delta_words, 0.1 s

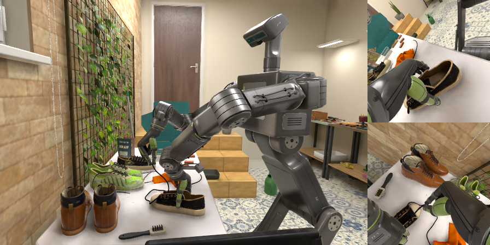R -128 287 902, 27 95 -18, -96 25 -12, 0, tips 15 38 126, 17 52 126, 7 44 66, -10 42 58, -21 41 53. L 5 421 852, -1 100 1, -35 1 -94, 88, tips 15 5 124, 21 -99 126, 4 -99 125, -12 -98 122, -28 -99 105. Base. Camera 467, 0 13 99, 100 -2 0

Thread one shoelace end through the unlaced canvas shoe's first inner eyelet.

R right 0t501512496i502490497m500500500r500500500l500500500 L up 1 tipaway 0 close 4t500496500i500502500m500504500r500503500l500500500 B500500500
